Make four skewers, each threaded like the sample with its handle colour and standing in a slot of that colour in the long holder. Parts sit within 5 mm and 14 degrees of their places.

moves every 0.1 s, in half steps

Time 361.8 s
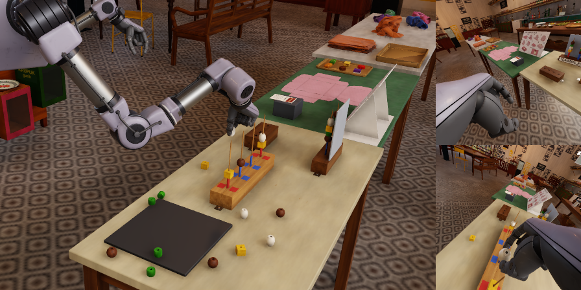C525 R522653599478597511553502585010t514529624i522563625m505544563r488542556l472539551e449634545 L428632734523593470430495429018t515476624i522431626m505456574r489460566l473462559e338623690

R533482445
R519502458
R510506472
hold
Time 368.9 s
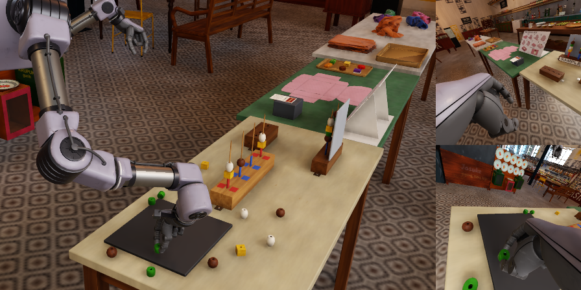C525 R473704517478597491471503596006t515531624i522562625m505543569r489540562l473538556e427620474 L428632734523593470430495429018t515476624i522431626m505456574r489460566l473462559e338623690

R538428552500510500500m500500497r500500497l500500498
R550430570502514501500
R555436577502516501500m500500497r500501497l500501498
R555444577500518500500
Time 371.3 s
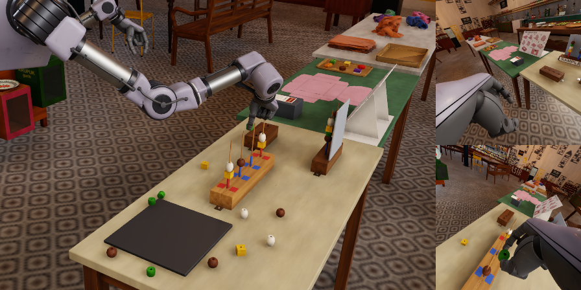C525 R536654612477597507538502593007t514531624i522562626m505545563r488543555l472540551e465617558 L428632734523593471430495429018t515476624i522431626m505456574r489460566l473462559e338623690

R501504503501502498500
hold
hold
R488502503503500499500
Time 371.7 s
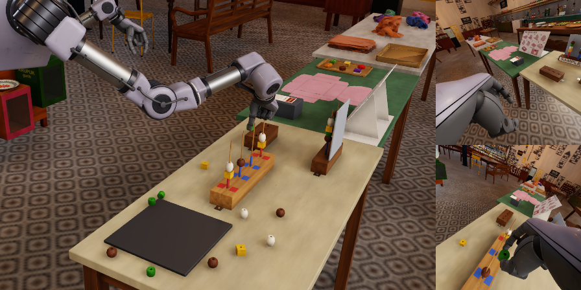C525 R536654612477597508539501592007t514531624i522562626m505545563r488543555l472540551e465617558 L428632734523593470430495429018t515476624i522431626m505456574r489460566l473462559e338623690

R474504504504500500500
R474506504504500500500
R483506503504500502500
R495510502
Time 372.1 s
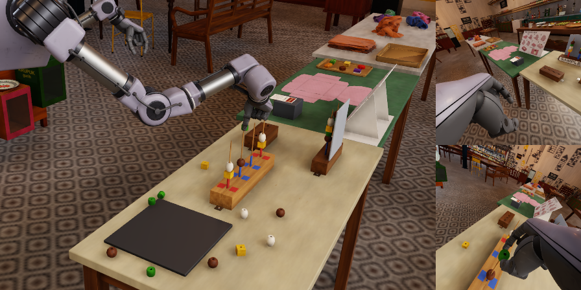C525 R531655613478597511539499592007t514531624i522562626m505545563r488543555l472540551e461622557 L428632734523593470430495429018t515476624i522431626m505456574r489460566l473462559e338623690

R497522501
R500534500t503507499i499492497
R500544500
R500558500
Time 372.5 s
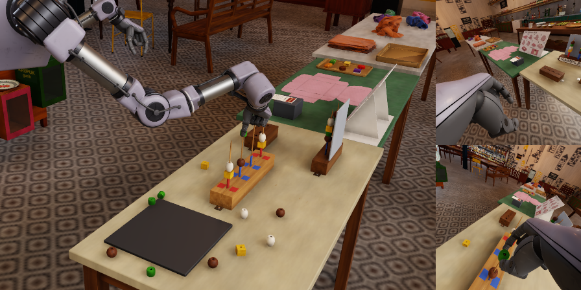C525 R531662613477597511539499592007t515531624i522561625m505545563r488543555l472540551e460623557 L428632734523593470430495429018t515476624i522431626m505456574r489460566l473462559e338623690

R500570500
R498578499t501509498
R498576499
R500556500
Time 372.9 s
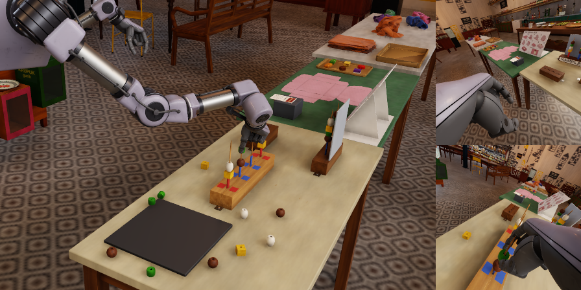C525 R531677613477597511538499592007t515531625i522561625m505545563r488543555l472540551e460622557 L428632734523593470430495429018t515476624i522431626m505456574r489460566l473462559e338623690

R500536500t501506498i499494498
R502518501t501502499i500498499
R500508500t500499500i500501500
R500504500
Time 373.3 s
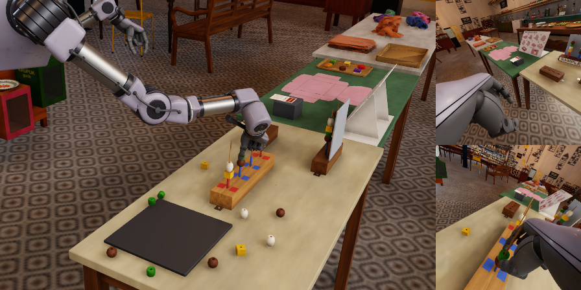C525 R531682613477597511539499592008t515530624i522563625m505545563r488543555l472540551e461621558 L428632734523593470430495429018t515476624i522431626m505456574r489460566l473462559e338623690

Rt500499500
Rt500499500i500501500
Rt500497500i500503500
Rt500496500i500504500
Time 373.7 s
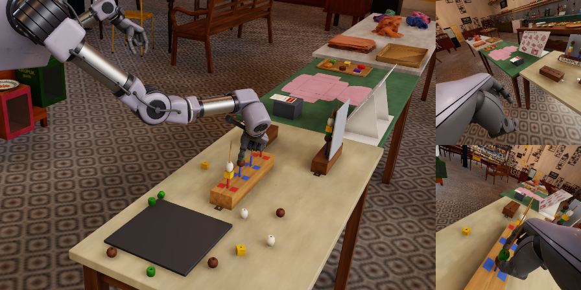C525 R531683613477597511539499592011t515529625i522564625m505545563r488543555l472540551e461621558 L428632734523593470430495429018t515476624i522431626m505456574r489460566l473462559e338623690

Rm500499502r500499502l500499501
R500496500t500499500i500501500m500499505r500498505l500499504
R500476500t500497500i500504500m500500506r500497506
R501450498500498500500t500495500i500505500m500500506r500498507l500499505
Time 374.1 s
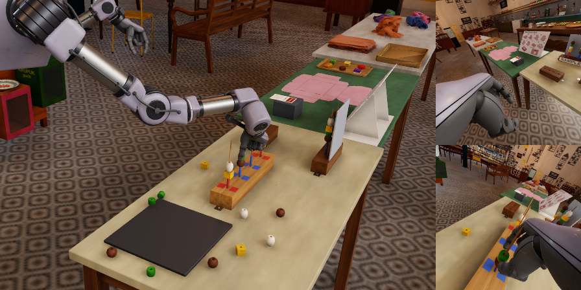C525 R531682613477597511539499592015t515525625i522567625m505544566r488542559l472539553e460622558 L428632734523593470430495429018t515476624i522431626m505456574r489460566l473462559e338623690

R501422498500492500500m500500506r500499505l500499504
R498404495500486500500i500503500m500499505r500500504l500499504
R493398486500480500500l500499503
R486406472499478502500m500500502
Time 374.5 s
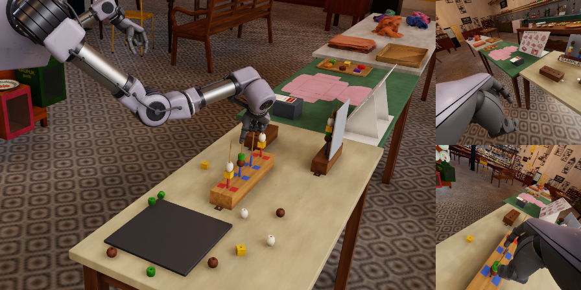C525 R530662612477597509530498595022t515521625i523572625m505544573r489540565l473538559e461622556 L428632734523593470430495429018t515476624i522431626m505456574r489460566l473462559e338623690

R473436448499478502500m500500501
R460464427499476502500
R449494414499478502500
R444506409499478502500
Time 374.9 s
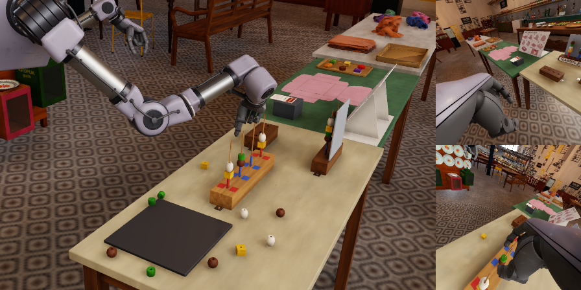C525 R524653600476597505517499599022t515520625i523573625m505544574r489540566l473538560e460626544 L428632734523593470430495429018t515476624i522431626m505456574r489460566l473462559e338623690

R442520408499478502500
R444528409499480502500
R448534411499480502500
R450536412499480502500
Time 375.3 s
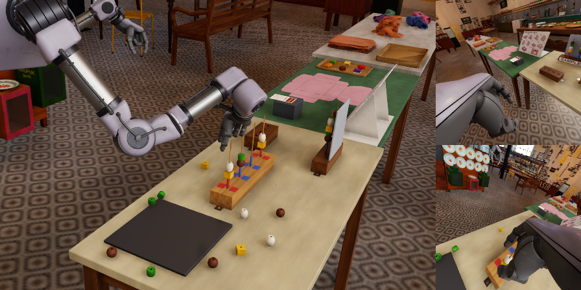C525 R511658579476597500500500600022t515520625i523573625m505544574r489540566l473538560e454631524 L428632734523593470430495429018t515476624i522431626m505456574r489460566l473462559e338623690

R450538412499482502500
R452540411499482502500
R452540411501482503500
R452542411499480502500
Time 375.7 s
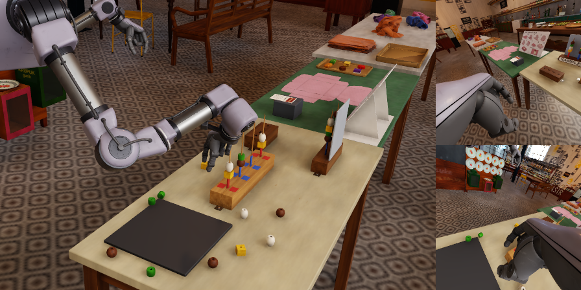C525 R501666561476597496487500599022t515520625i523573625m505544574r489540566l473538560e447630503 L428632734523593470430495429018t515476624i522431626m505456574r489460566l473462559e338623690

R452544413500480500500
R453544413500480500500
R456546412499480502500
R457546415499480502500
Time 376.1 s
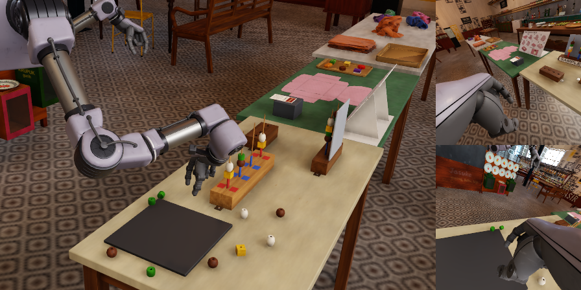C525 R491676542477597493472501596022t515520625i523573625m505544574r489540566l473538560e441623486 L428632734523593470430494429018t515476624i522431626m505456574r489460566l473462559e338623690

R457550415500480500500
R457552415498480499500
R456554417498478499500
R458554418500476500500
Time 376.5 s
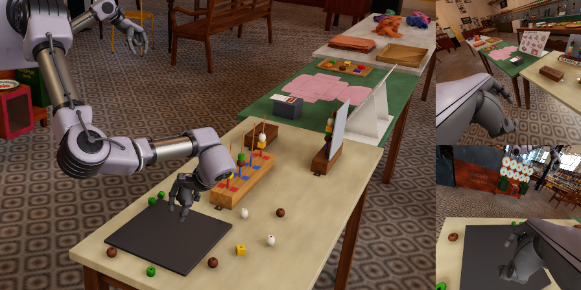C525 R482687525479597489458502591022t515520625i523573625m505544574r489540566l473538560e435618476 L428632734523593470430495429018t515476624i522431626m505456574r489460566l473462559e338623690

R460558418500476500500
R463556422497478501500
R468548435497482501500
R473538448498484499500
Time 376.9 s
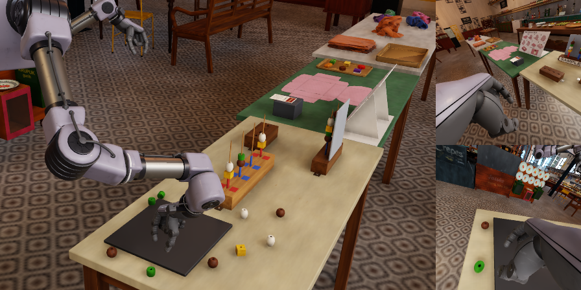C525 R474698508481597485445502583022t515520625i523573625m505544574r489540566l473538560e431617474 L428632734523593470430495429018t515476624i522431626m505456574r489460566l473462559e338623690

R482526466498488499500
R488518477498492499500
R496508489
hold
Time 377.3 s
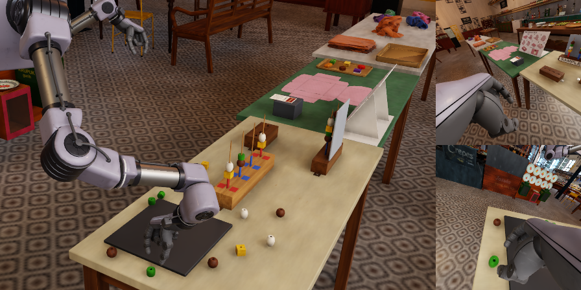C525 R471702503482597484439502580022t515520625i523573625m505544574r489540566l473538560e429618474 L428632734523593470430495429018t515476624i522431626m505456574r489460566l473462559e338623690

hold
hold
R496524494
R491544485t500502500i500499500
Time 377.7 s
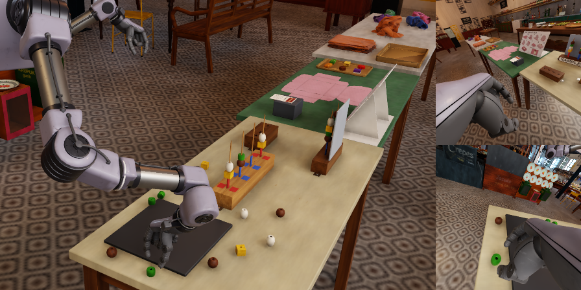C525 R471705502482597483440503580022t515520625i523573625m505544574r489540566l473538560e429619475 L428632734523593470430495429018t515476624i522431626m505456574r489460566l473462559e338623690

R489546486t500506500i499496500
R493532490t500509500i499492500
R498516495500500500500i499490500
Rt500505500i499496500
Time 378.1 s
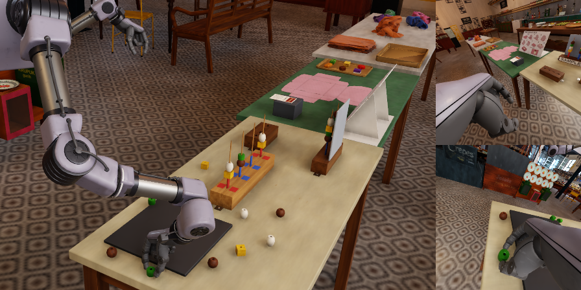C525 R469711500482597484440502580010t515529625i522564625m505544574r489540566l473538560e428624479 L428632734523593470430495429018t515476624i522431626m505456574r489460566l473462559e338623690

Rt500504500i499496500
Rt501503499i500498499
Rt501506498i500493498m500500497r500500498l500500498
Rt501507497i499492497r500500497
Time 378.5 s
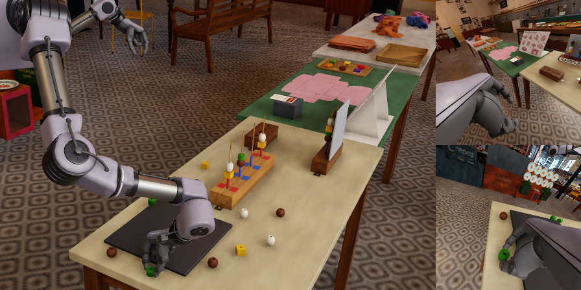C525 R469711500482597484440502580008t515530624i522563625m505544573r489540565l473538559e428624479 L428632734523593470430495429018t515476624i522431626m505456574r489460566l473462559e338623690

R502496501t501508498m500500497l500500497
R504478502m500500497r500500497
R506456507500502500500m500500497r500500497l500500498
R519440526500508500500m500500497l500500498
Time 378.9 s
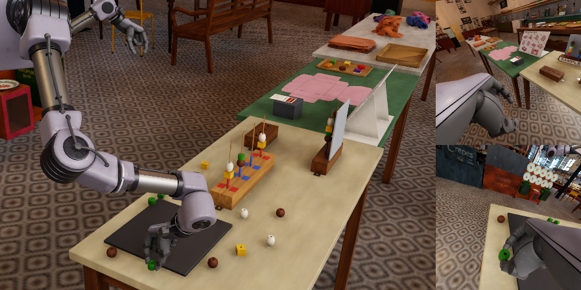C525 R470705501482597483441503580007t514531624i522562625m505544569r489540561l473538556e428621476 L428632734523593470430495429018t515476624i522431626m505456574r489460566l473462559e338623690

R533434550500514500500m500500497r500500497l500500498
R544436568502518501500
R549442577502522501500m500500497r500501497l500501498
R551448578500522500500
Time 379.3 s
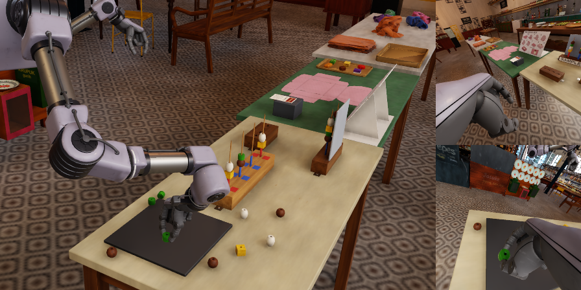C525 R480692515480597486452503588007t514531624i522562625m505544566r488541558l473538554e433617474 L428632734523593470430495429018t515476624i522431626m505456574r489460566l473462559e338623690

R552450580500522500500m500500497r500501498l500501498
R552452580500522500500
R553452583502524501500
R552454580502522501500m500501499r500501499l500501499
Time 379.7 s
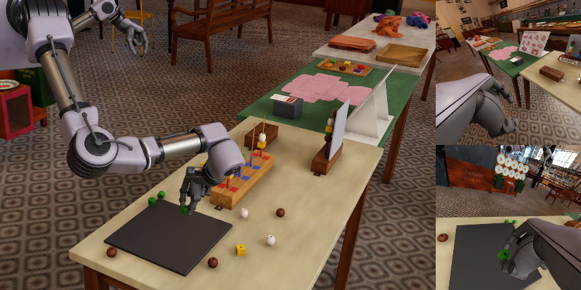C525 R491682532477597490467502594007t514531624i522562625m505544563r488542556l473539552e439621482 L428632734523593471430495429018t515476624i522431626m505456574r489460566l473462559e338623690

R553454578500522500500
R552452580500522500500
R550454579501522498500
R552452580501522498500
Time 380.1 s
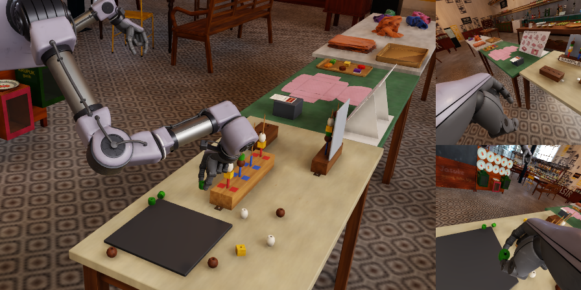C525 R501672549476597494482502598007t514531624i522562625m505545563r488543555l472540551e446626495 L428632734523593471430495429018t515476624i522431626m505456574r489460566l473462559e338623690

R552454580500522500500
R554452581500524500500
R552454580500522500500
R551454582500522500500
